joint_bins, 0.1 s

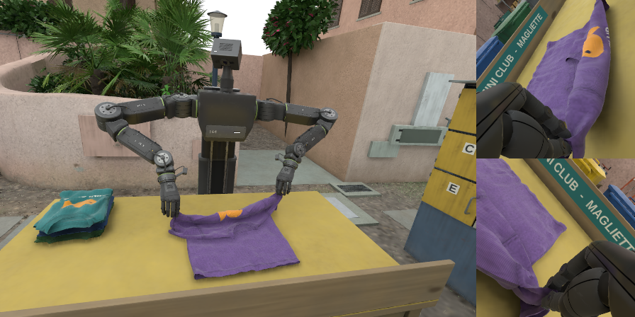R joints 75 69 -110 125 18 -44 76, 461 -219 849, 9 2 -100, 96 25 9, 0, tips 13 37 104, 18 45 106, 3 40 106, -11 38 102, -23 39 92. L joints 92 81 -127 137 34 -29 40, 380 217 878, 7 -6 -100, -74 66 -10, 0, tips 12 -32 105, 19 -42 105, 6 -42 106, -11 -38 102, -24 -40 91. Torso joints 731. Base. Camera 1217 -182 1329, -92 22 -32, 21 97 7

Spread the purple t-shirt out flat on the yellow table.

124 128 128 128 122 129 131 0 128 128 128 128 128 128 128 128 128 128 128 128 128 128 128 120 125 129 126 119 128 134 0 128 128 128 128 128 128 128 128 128 128 128 128 128 128 128 128 128 128 128
